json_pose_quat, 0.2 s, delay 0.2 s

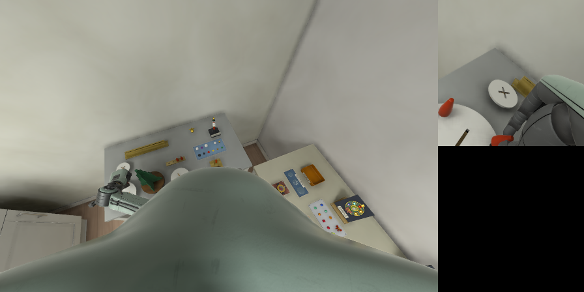R 339 545 867, 6 3 -100, 91 40 7, 0, tips 20 41 148, 22 68 150, 8 54 76, -13 52 68. Base. Camera 96 0 1728, 49 0 -87, -1 -100 0
{"arm": {"position": [0.339, 0.545, 0.867], "rotation": [0.018, 0.545, 0.837, 0.030], "gripper": 0.000, "thumb": [0.020, 0.041, 0.148], "index": [0.022, 0.068, 0.150], "middle": [0.008, 0.054, 0.076], "ring": [-0.013, 0.052, 0.068]}, "base": [0.000, 0.000, 0.000]}

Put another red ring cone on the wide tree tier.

{"arm": {"position": [0.339, 0.545, 0.859], "rotation": [0.018, 0.549, 0.835, 0.030], "thumb": [0.022, 0.051, 0.145], "index": [0.023, 0.060, 0.147]}}
